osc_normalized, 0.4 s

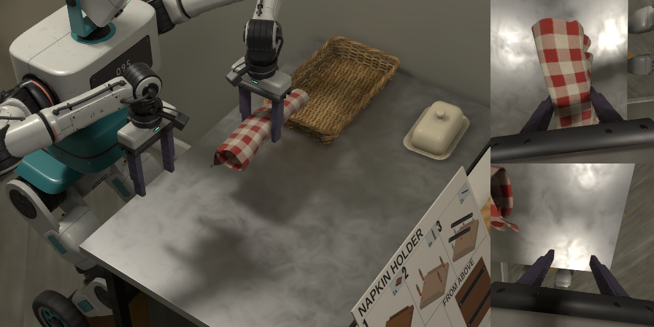R 366 -164 141, 0 0 -100, -5 -100 0, 80. L 467 94 142, 0 0 -100, -100 1 0, 70. Base. Camera 1244 -1046 1355, -42 59 -69, 82 57 -1

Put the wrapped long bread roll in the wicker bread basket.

[0.000, 0.000, 0.000, 0.000, 0.000, 0.000, -0.25, 0.073, 0.540, 0.039, -0.002, -0.002, -0.013, -0.06, 0.000, 0.000, 0.000]
